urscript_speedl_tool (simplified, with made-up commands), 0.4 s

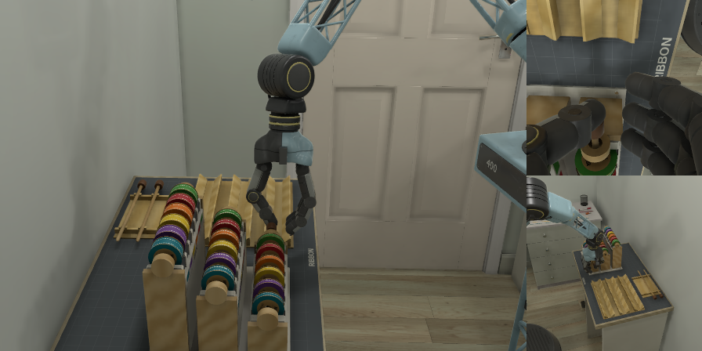R 37 635 1093, -2 97 -25, 100 1 -5, 15, tips 0 -20 176, 30 18 178, 0 18 178, -30 18 178. Base. Camera 727, 0 44 90, 100 0 0

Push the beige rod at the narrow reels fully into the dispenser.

speedl(in_tool([-0.043, 0.000, 0.010, 0.00, 0.00, 0.00]), a=5)
rq_move(227)
set_thumb([0.000, 0.000, 0.000])
set_index([0.000, 0.000, 0.000])
set_middle([0.000, 0.000, 0.000])
set_ring([0.000, 0.000, 0.000])
set_base([0.000, 0.000, 0.000])
